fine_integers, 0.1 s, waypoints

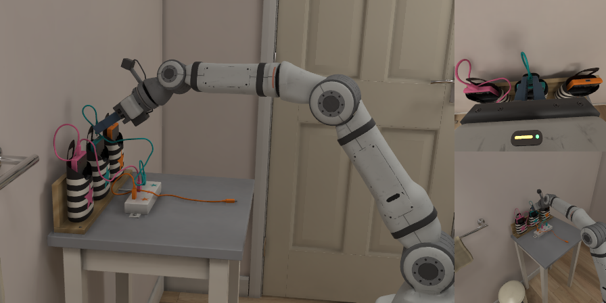R 838 62 1036, 79 21 -58, 27 -96 1, 11. Base. Camera 48 1290 1409, 34 -90 -28, -93 -36 3
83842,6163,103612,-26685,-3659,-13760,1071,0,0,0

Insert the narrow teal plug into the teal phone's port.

83911,6179,102762,-26698,-3674,-13686,0,105,0,0
